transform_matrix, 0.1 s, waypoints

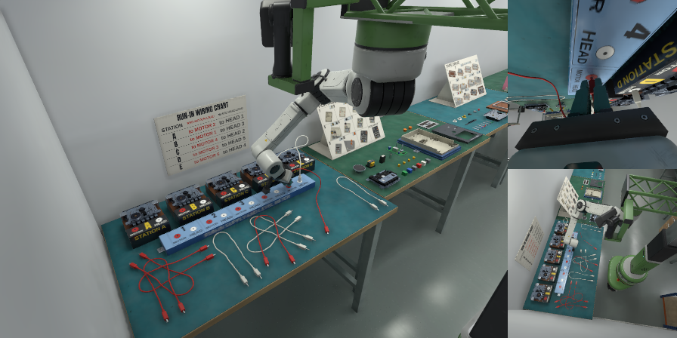R 761 -70 61, 26 -58 -78, 91 41 0, 12. Base. Camera -83 594 812, 73 -43 -53, -54 -84 -5
matrix: -0.319 0.912 0.258 0.761 0.708 0.410 -0.575 -0.070 -0.631 -0.001 -0.776 0.061; gripper: 0.012
base: 0.000 0.000 0.000

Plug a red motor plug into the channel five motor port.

matrix: -0.315 0.913 0.257 0.762 0.714 0.407 -0.570 -0.071 -0.626 0.004 -0.780 0.049; gripper: 0.000
